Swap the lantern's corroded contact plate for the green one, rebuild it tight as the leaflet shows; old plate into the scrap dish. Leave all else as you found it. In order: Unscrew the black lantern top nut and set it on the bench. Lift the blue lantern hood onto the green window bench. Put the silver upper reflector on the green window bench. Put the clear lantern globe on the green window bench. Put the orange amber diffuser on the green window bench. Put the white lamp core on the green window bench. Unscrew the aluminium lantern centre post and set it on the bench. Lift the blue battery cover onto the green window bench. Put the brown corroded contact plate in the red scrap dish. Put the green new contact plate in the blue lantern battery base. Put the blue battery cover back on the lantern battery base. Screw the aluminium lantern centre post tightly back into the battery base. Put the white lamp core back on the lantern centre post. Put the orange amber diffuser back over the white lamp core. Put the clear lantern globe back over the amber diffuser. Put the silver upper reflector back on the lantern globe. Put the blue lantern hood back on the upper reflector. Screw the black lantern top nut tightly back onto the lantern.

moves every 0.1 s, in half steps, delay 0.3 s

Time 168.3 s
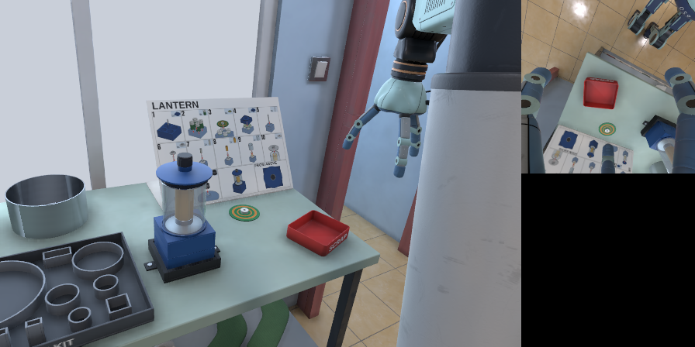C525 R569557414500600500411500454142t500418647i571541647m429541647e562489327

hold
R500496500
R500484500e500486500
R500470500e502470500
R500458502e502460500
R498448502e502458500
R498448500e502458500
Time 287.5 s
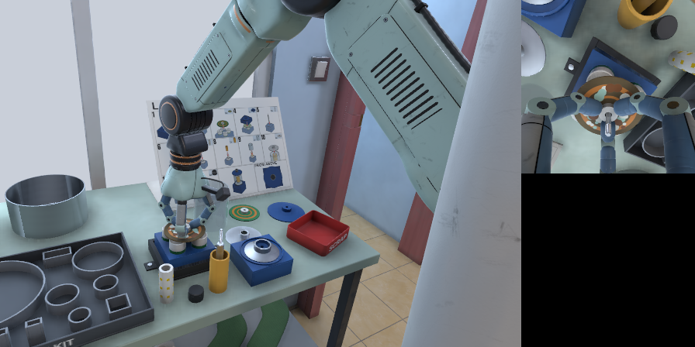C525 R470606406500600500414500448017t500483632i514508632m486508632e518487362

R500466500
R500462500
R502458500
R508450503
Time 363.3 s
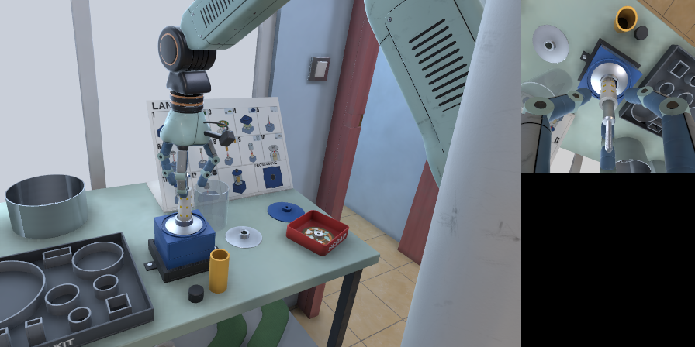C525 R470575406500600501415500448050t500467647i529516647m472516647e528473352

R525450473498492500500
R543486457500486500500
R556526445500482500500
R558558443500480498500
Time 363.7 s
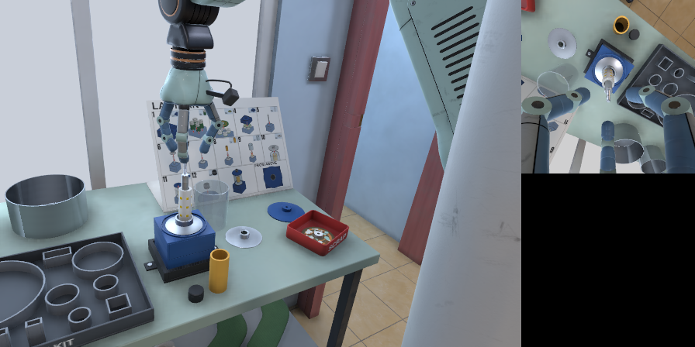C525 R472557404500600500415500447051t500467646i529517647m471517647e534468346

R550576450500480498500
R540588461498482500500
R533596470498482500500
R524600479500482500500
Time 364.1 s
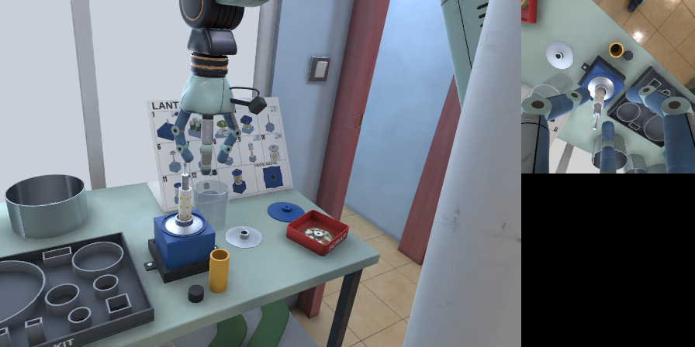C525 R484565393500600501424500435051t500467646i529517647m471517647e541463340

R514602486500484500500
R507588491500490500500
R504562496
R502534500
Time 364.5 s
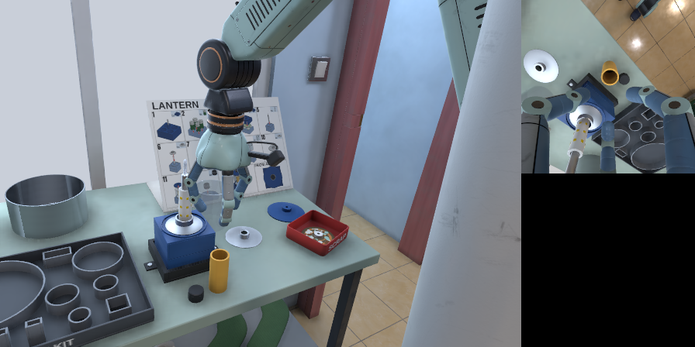C525 R490586387500600500433500426051t500467646i529517647m471517647e536466344

R502514500
hold
hold
hold
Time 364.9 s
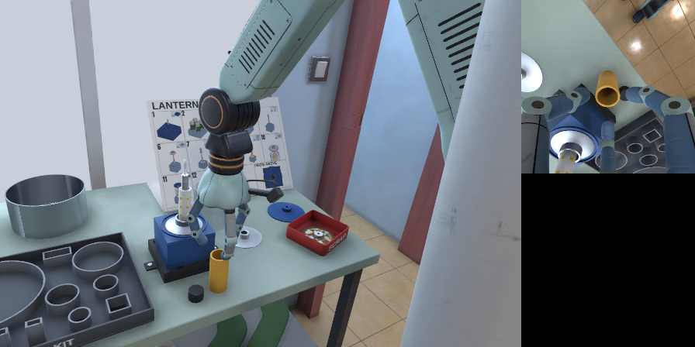C525 R490598386500600500435500424051t500467646i529517647m471517647e532470348

R500510500
R500522500
R500532500
R500534500t500504500i495498500m505497500
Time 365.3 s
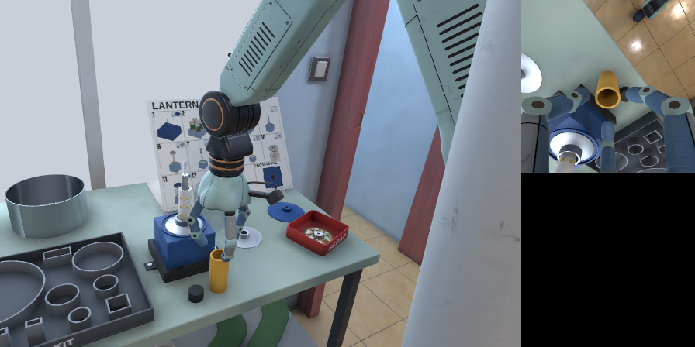C525 R490599386500600500435500424051t500467646i529517647m471517647e532470349

R500526500
R500516500t500504500i495497500m505497500
R500506500t500504500i495497500m505497500
R500502500t500504500i495497500m505497500
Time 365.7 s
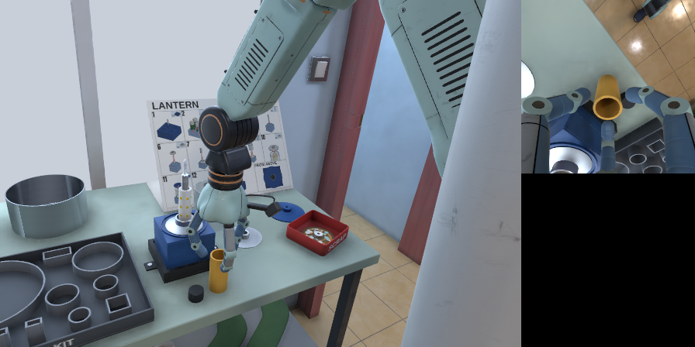C525 R490606386500600500435500424045t500469646i526515647m474515647e529473352

Rt500504500i495497500m505497500
Rt500504501i495497500m505497500
Rt500501500i498499499m503499499
Rt500504498i494496497m507496497
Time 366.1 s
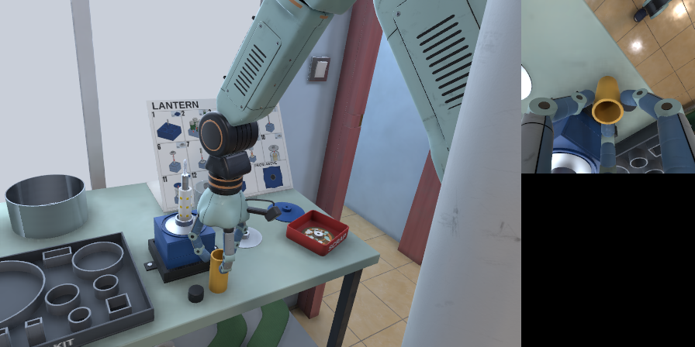C525 R490607386500600500435500424035t500474646i521512647m478512647e528474352

R500498500t500507496i490494494m511494494
R500488500t500509496i488494494m512493494
R500472500i489494495m511494495
R498448500
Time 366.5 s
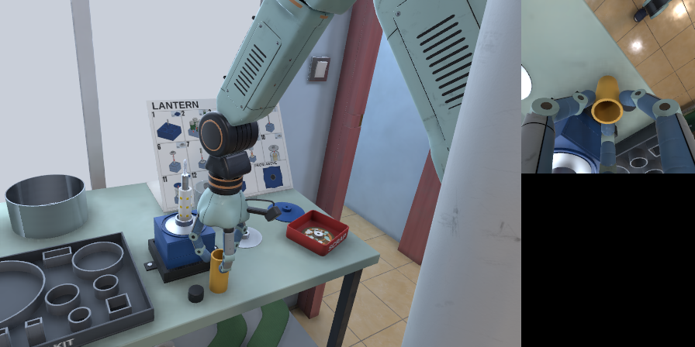C525 R490606386500600500435500424032t500474646i520511646m480511647e528473352

R498428500500500498500
R495412505500502498500
R489402511500506500500
R482398518500510500500
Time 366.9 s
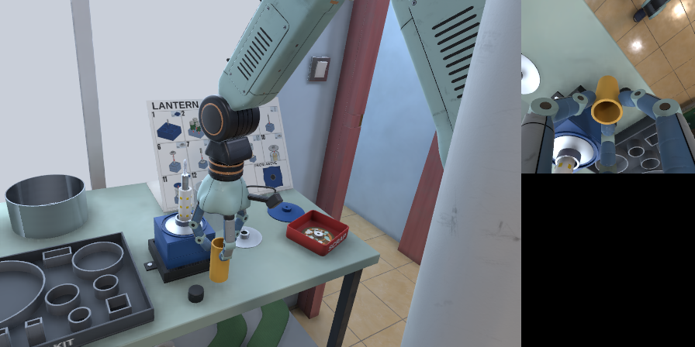C525 R490596386500600500435500424032t500475646i520511646m480511646e533469347

R476402521500514500500
R471402526500516500500
R467404530498514498500
R466408532498514498500
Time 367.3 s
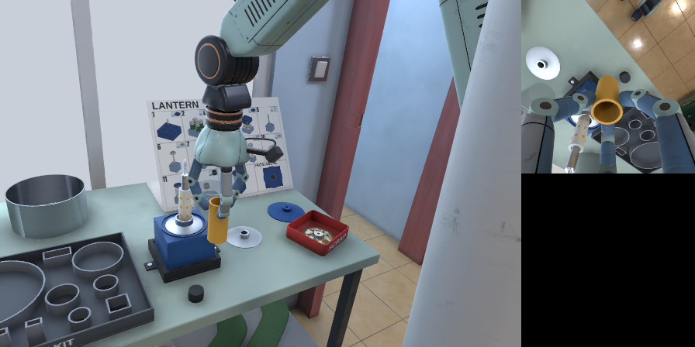C525 R487574389500600501430500429032t500475646i520511646m480511646e540463340

R462412535500514500500
R456416539500514500500
R453426544500514500500
R457456541500514500500
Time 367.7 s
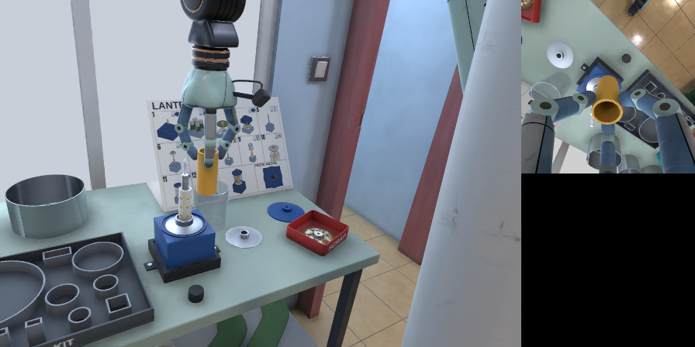C525 R480553396500600500423500437032t500475646i520511646m480511646e540464340

R464488534500514500500
R478516521500510500500
R489530509500508500500
R496524502i490495496m510493495
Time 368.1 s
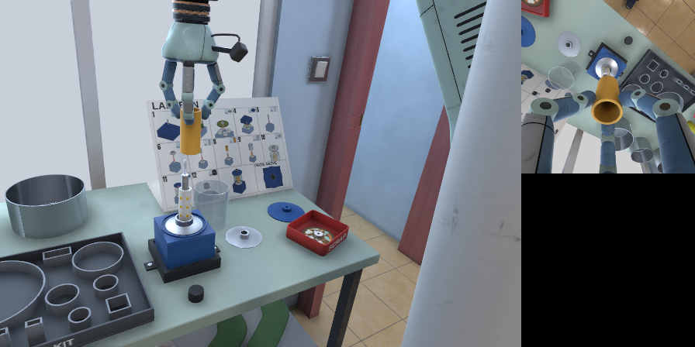C525 R471542404501600500416500445032t500475646i520511646m480511646e533468346

hold
hold
hold
R502506502500500502500
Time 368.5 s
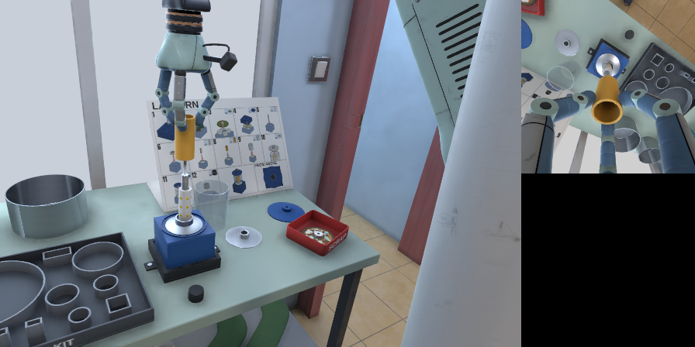C525 R469546405501600500414501448032t500475646i520511646m480511646e532470348

R504514502
R504530500
R502544500
R500554500
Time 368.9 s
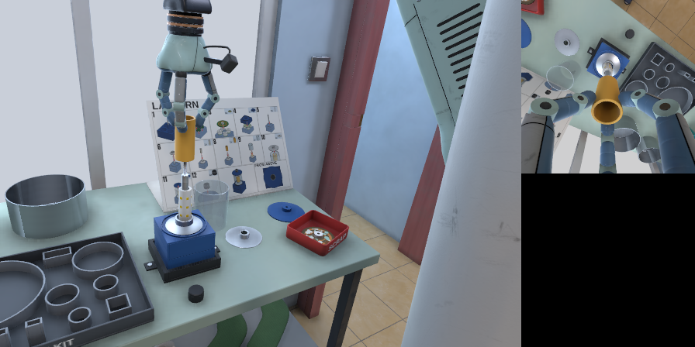C525 R470548406500600500414500448032t500475646i520511646m480511646e532470348

R500554500
R500546500
R500536500
R500534500
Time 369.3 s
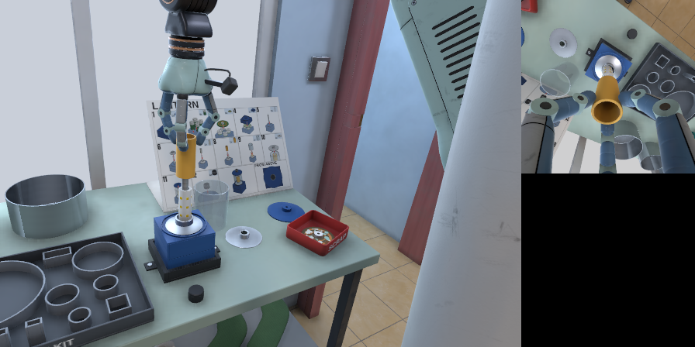C525 R470560406500600500414500448032t500475646i520511646m480511646e530471349

R500540500
R498548500
R498556500
R498550500
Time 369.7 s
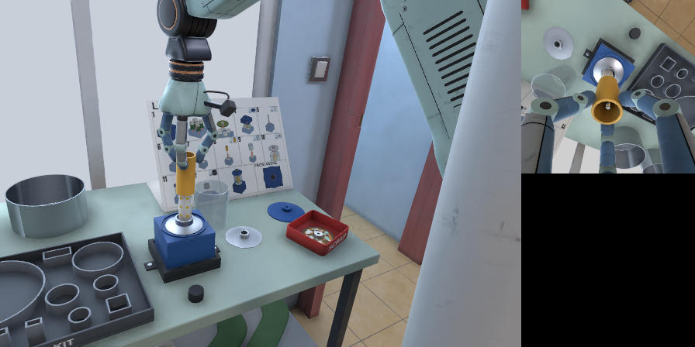C525 R470567406500600500414500448032t500475646i520511646m480511646e529473351

R500534500
R500524500
R500516500
R500508500
